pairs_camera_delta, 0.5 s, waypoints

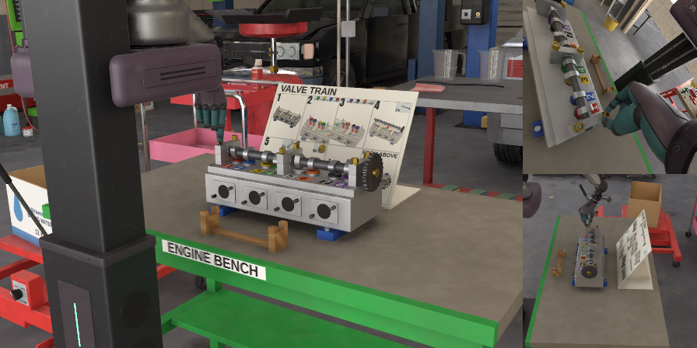R -101 -91 1525, 3 96 27, 11 26 -96, 3, tips 15 34 124, 16 58 125, 7 45 63, -10 43 56, -22 42 51. Base. Camera 499, -3 -96 -27

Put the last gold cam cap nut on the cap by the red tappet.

position x=-1 y=+1 z=+0 rotation rx=+1.1 ry=+34.7 rz=+9.7 grip=-3 thumb thumb_x=+1 thumb_y=+10 thumb_z=-3 index index_x=+2 index_y=-9 index_z=-3 ring ring_x=+0 ring_y=+0 ring_z=+0 little little_x=+0 little_y=+0 little_z=+0 | base forward=+0 left=+0 turn_left=+0.0
